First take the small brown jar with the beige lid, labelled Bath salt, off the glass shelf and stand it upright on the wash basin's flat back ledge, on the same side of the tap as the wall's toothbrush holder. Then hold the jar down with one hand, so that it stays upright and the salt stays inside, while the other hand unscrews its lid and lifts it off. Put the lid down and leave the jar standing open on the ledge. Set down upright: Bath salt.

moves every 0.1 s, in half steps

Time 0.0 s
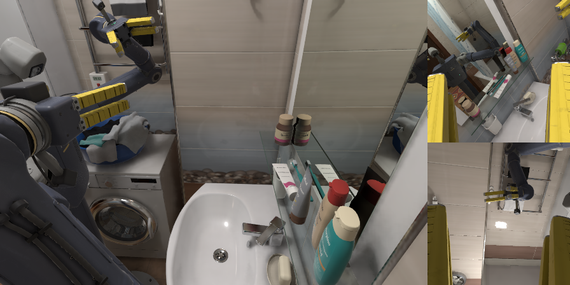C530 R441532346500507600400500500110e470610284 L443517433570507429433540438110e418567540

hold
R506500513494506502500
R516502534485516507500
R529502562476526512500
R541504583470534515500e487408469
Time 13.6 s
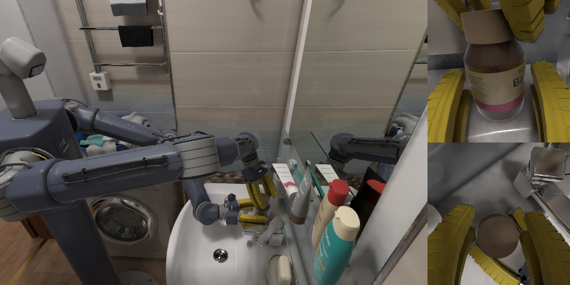C530 R551660403537585462428500431059e489575357 L549679405600500499499499400072e447632464

hold
hold
hold
hold
hold
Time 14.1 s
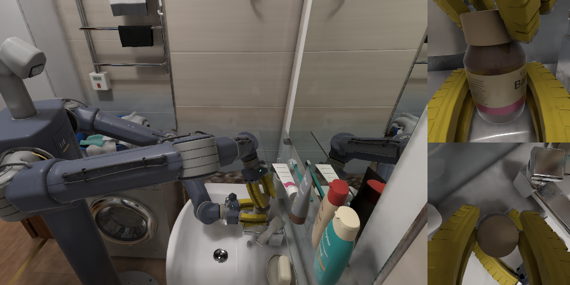C530 R550660403537585462428500431047e489575357 L550678405600500498498499400060e447631464

hold
R502502499500496500500
R503502500500478500500
R505502503500456500500 L500504500
R505502506500436500500
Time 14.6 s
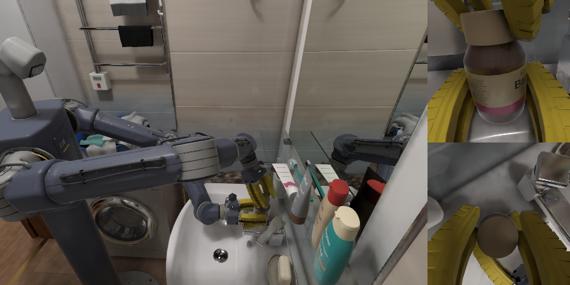C530 R551660403542585468439501421047e489574352 L550678405600500499499499400060e447632464

R505502509500424500500 L500504500
R503502510498416501500
R502502512498412501500
R501502510500414500500
R499502508500420500500
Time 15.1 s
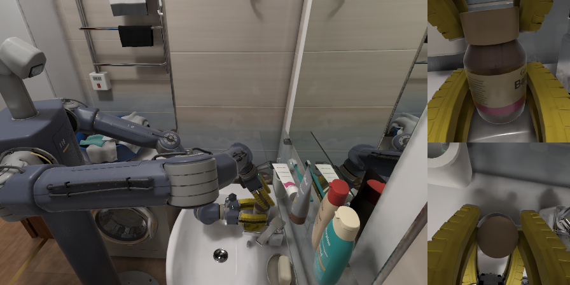C530 R552660405553585504507500400046e488573332 L550678405600500499499500400060e447632464

R498502507500430500500
R498500507500444500512
R498500504500466500500
hold
hold
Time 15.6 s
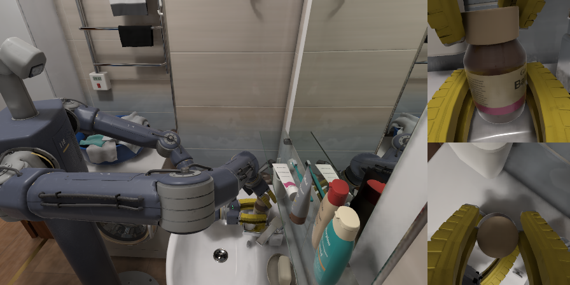C530 R551660407547585525546500411054e487575322 L550678405600500499499500400060e447632464

hold
hold
R502500499500504500500
R502502496500528500500
R502502493500558500500
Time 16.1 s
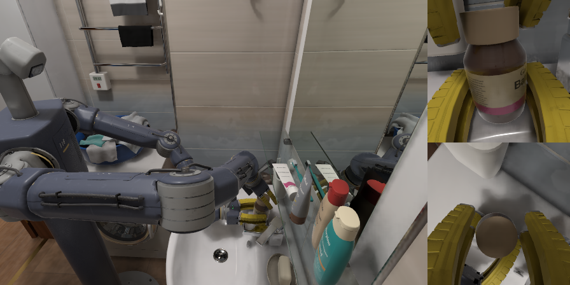C530 R551660406549585521539501408060e487575323 L550678405600500499499500400060e447632464

R502500493498582501500
R502500490498598501500
R500500487498606501500
R497500487497606500500
R495500491497594500500
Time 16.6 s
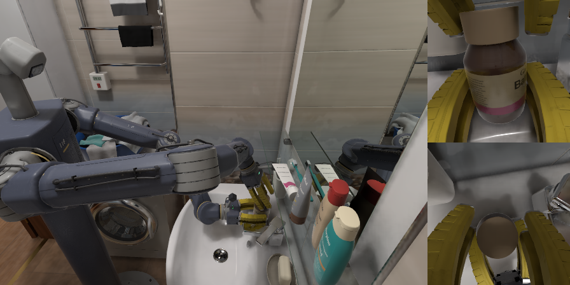C530 R551660403548585479458501409060e489573346 L550678405600500499499500400060e447632464

R493502495497578500481
R496500495500546500500
R499500498500518500500
hold
hold
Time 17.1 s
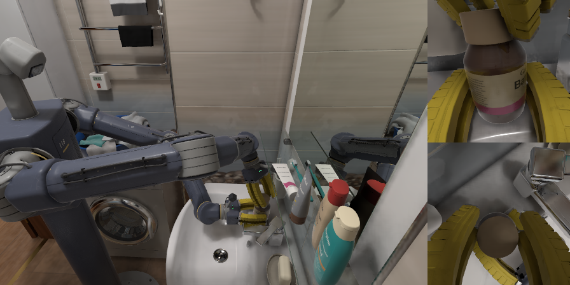C530 R550660403536585463428500431047e489575357 L550678405600500498498500400060e447632464

hold
R501502502500494500500
R503502503500470500492e503500469
R505502506500442500500e504496439
R506502508500416500500
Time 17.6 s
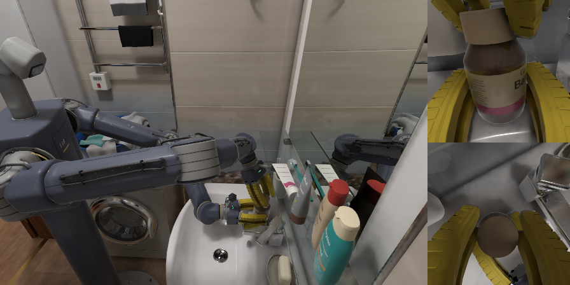C530 R551659403543585470443500418047e489574351 L550678405600500498498500400060e447632464

R506502510500400500500
R503502513500394500500
R500502513500396500500
R499502511502406499500
R499502508502422499512
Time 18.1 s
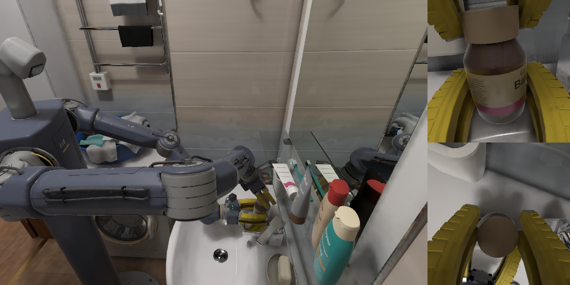C530 R551659406550585515527501404046e488575326 L550678405600500498498500400060e447632464

R500502506500454497500
R500502503499482498500
hold
hold
hold
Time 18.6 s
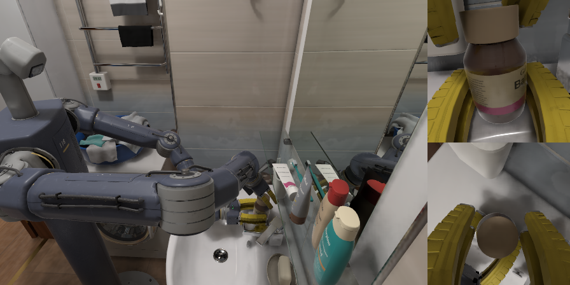C530 R551660407547585525546500411059e487576322 L550678405600500499499500400060e447632464

R500500500500504500500
R502500496500528500500
R502500493500558500500
R501500492500584500500
R502500490500598500500
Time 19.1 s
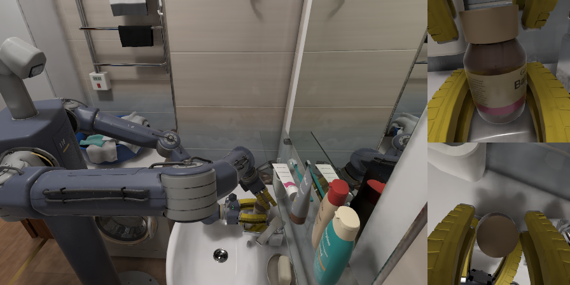C530 R551660405552585507512501401059e488574329 L550678405600500499499500400060e447632464

R501500489498604501500
R498500488498604501500
R494500490497594500500
R494500492497578500500
R495500497497546500500
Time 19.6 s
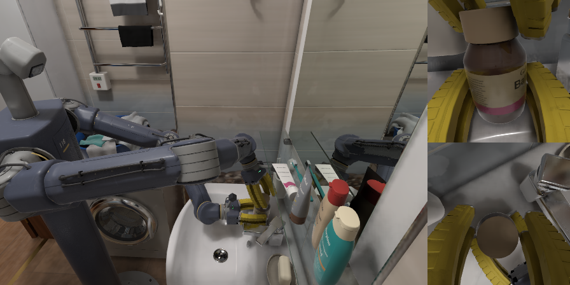C530 R551660403540585466434501425059e489575354 L550678405600500498498500400060e447632464

R497500500500518500500
hold
R502500499500500500500
R501500502498500501481
hold
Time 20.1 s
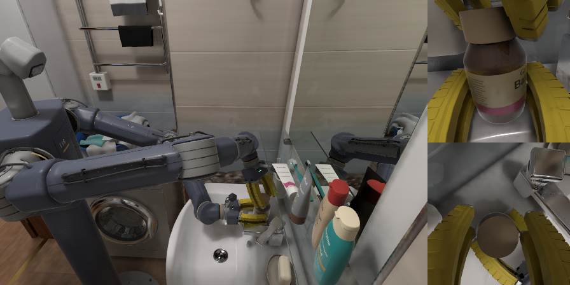C530 R550659403536585462428500431059e489575356 L550678405600500498498500400060e447632464

hold
hold
hold
hold
R503502500502494499500
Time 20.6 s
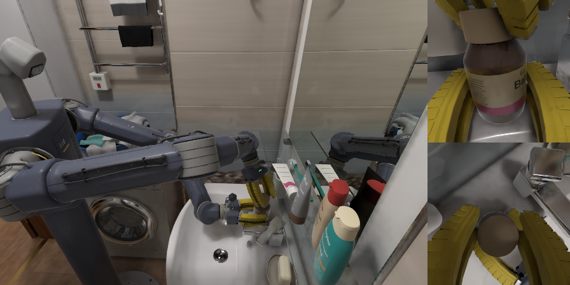C530 R550659403536585462428500431047e489575357 L550678405600500498498500400060e447632464

R504502502502470499492
R507502505502442499500
R506502508502418499500
R506502510500402500500
R505502512502396499500
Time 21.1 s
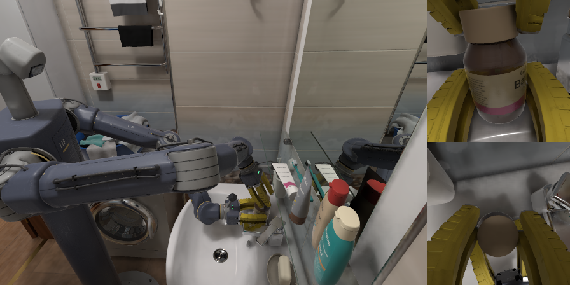C530 R551659404551585487474500403047e489573341 L550678405600500498498500400060e447632464

R502502512502396499500
R501502510502406499500
R499502508502422499511
R500502506502454499500
hold
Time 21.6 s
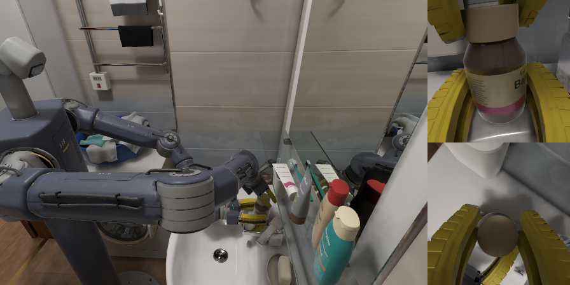C530 R551659407547585524545501411047e487575322 L550678405600500499499500400060e447631464

R501502502
hold
hold
R500500500500504500500
R502500496500528500500
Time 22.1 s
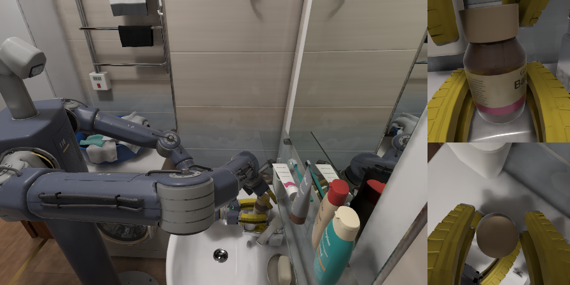C530 R551659407547585524545501411059e487576322 L550679405600500498498500400060e447632464

R502500493498556501500
R502500493498582501500
R502500490498598501500
R498500488500606500500
R497500487497606500500
